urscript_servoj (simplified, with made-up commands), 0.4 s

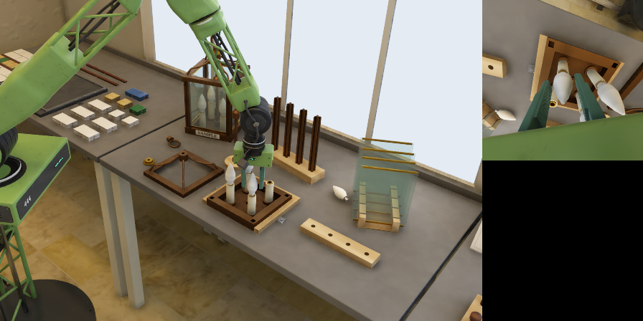R joints -10 43 111 0 25 101, 793 134 114, 0 0 -100, -100 1 0, 41. Torso joints 678. Base. Camera 919 -1129 1029, -11 83 -54, 99 14 2
servoj([-0.1799, 0.7505, 1.9449, 0.0019, 0.4439, 1.7622])
rq_move(154)
set_torso([0.678])
set_base([0.000, 0.000, 0.0000])

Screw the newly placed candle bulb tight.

servoj([-0.1796, 0.7506, 1.9446, 0.0038, 0.4447, 1.1343])
